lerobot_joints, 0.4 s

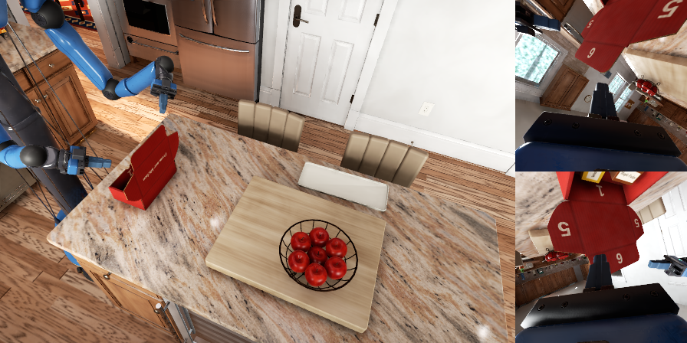R joints 10 -5 127 46 -73 -35, 525 -138 257, 71 57 -42, -58 81 12, 0. L joints 14 21 105 67 -91 -26, 602 136 338, 43 -84 -33, 73 54 -42, 0. Torso joints 830. Base. Camera 1301 -686 1123, -22 63 -75, 93 37 4
{"right_j1.pos": 9.8, "right_j2.pos": -5.4, "right_j3.pos": 126.8, "right_j4.pos": 45.5, "right_j5.pos": -72.8, "right_j6.pos": -34.6, "right_grip.pos": 0, "left_j1.pos": 14.1, "left_j2.pos": 20.6, "left_j3.pos": 105.3, "left_j4.pos": 67.1, "left_j5.pos": -91.2, "left_j6.pos": -25.6, "left_grip.pos": 0, "t1.pos": 830.3, "forward.pos": 0.0, "left.pos": 0.0, "turn_left.pos": 0.0}

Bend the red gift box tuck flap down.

{"right_j1.pos": 12.8, "right_j2.pos": 18.0, "right_j3.pos": 106.6, "right_j4.pos": 66.0, "right_j5.pos": -87.0, "right_j6.pos": -24.9, "right_grip.pos": 0, "left_j1.pos": 7.2, "left_j2.pos": 23.3, "left_j3.pos": 98.2, "left_j4.pos": 66.5, "left_j5.pos": -84.4, "left_j6.pos": -24.1, "left_grip.pos": 0, "t1.pos": 830.2, "forward.pos": 0.1, "left.pos": 0.0, "turn_left.pos": 0.0}
